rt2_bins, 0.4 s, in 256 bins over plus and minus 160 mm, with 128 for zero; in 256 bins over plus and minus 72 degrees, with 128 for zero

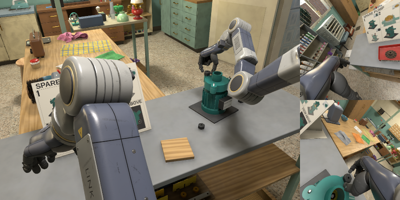R 485 -571 186, 0 -1 -100, 99 -15 0, 18, tips 15 24 124, 15 70 126, 6 43 73, -10 40 63, -21 39 58. L 513 240 329, 0 0 -100, -100 -3 0, 96, tips 15 12 123, 21 -106 124, 4 -106 125, -13 -107 122, -28 -104 102. Base. Camera 224 432 667, 42 -73 -53, -88 -47 -4

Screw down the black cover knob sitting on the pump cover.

0 128 127 126 128 128 204 238 128 134 128 128 123 129 128 129 128 128 128 130 128 128 129 128 128 128 128 128 128 0 128 128 128 128 128 128 128 128 128 128 128 128 128 128 128 128 128 128
